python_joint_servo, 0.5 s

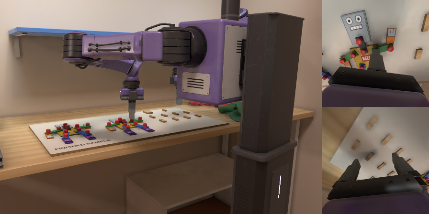R joints 129 37 41 121 -53 -67 38, 417 -160 87, 0 0 -100, -70 71 0, 94. L joints 89 40 77 111 56 93 14, 440 108 43, 1 0 -100, -51 -86 -1, 0. Torso joints 716. Base. Camera -518 834 321, 72 -67 -19, -68 -73 1
right.servo_j([2.260, 0.648, 0.711, 2.107, -0.923, -1.167, 0.665])
right.gripper.move(0.094)
left.servo_j([1.557, 0.696, 1.351, 1.941, 0.982, 1.627, 0.241])
left.gripper.move(0.000)
torso.move(0.716)
base.move(0.000, 0.000, 0.000)

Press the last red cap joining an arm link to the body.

right.servo_j([2.261, 0.651, 0.712, 2.107, -0.922, -1.169, 0.662])
left.servo_j([1.572, 0.592, 1.372, 1.901, 1.004, 1.661, 0.285])
